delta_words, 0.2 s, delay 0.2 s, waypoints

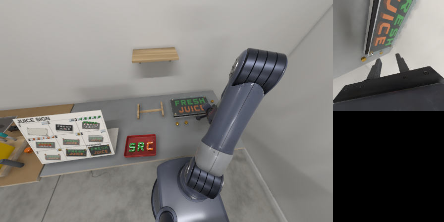R 295 610 515, 16 55 82, -69 -54 49, 42. Base. Head -8 52. Camera 749, 0 79 61, 100 0 0

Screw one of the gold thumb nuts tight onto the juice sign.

R right 59 down 6 away 19 tipnear 24 tipright 8 B500499500 E500500
